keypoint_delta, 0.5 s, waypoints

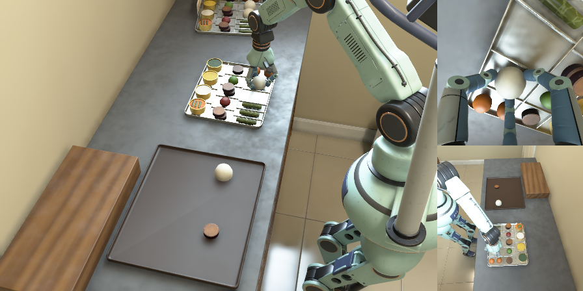R 135 1043 1292, 0 100 -1, -96 1 27, 48, tips 0 -31 147, 27 17 146, -29 16 146. Base. Camera 1067, -1 73 68, 100 1 0

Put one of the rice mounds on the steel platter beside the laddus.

R499487499506500498495500501t500497500i503502500m497501500 B500500500
